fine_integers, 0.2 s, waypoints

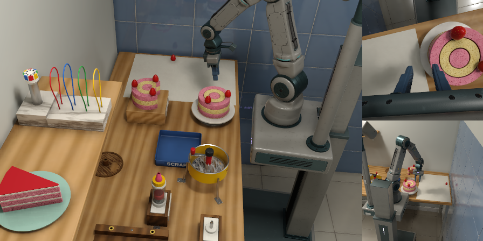R 352 -176 1011, -18 1 -98, 5 100 1, 37. Base. Camera 295 1381 2095, 10 -74 -66, -99 -16 3
35220,-17555,101093,-703,-29586,-153,3655,0,0,0

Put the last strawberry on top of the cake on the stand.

41763,-26154,98406,-3577,-30322,-111,3655,4,0,-6
